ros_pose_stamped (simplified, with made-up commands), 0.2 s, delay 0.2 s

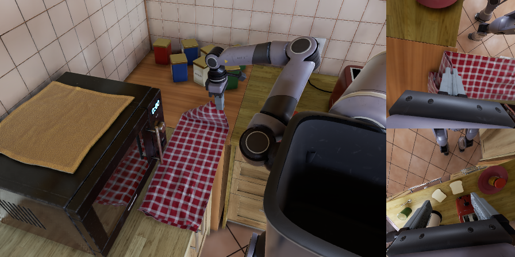R 374 -124 401, 0 0 -100, 0 100 0, 94. L 337 466 152, 2 -12 -99, -99 -11 0, 4. Camera -461 181 844, 64 33 -69, 44 -90 -2
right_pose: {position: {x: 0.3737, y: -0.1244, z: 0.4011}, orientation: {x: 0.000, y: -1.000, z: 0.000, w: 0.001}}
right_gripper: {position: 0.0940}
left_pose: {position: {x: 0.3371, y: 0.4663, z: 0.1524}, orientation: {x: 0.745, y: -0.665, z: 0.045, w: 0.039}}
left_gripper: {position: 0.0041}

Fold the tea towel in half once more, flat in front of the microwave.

right_pose: {position: {x: 0.3737, y: -0.1240, z: 0.4013}, orientation: {x: 0.000, y: -1.000, z: 0.000, w: 0.000}}
left_pose: {position: {x: 0.2405, y: 0.4575, z: 0.1640}, orientation: {x: 0.741, y: -0.661, z: 0.087, w: 0.075}}
left_gripper: {position: 0.0026}
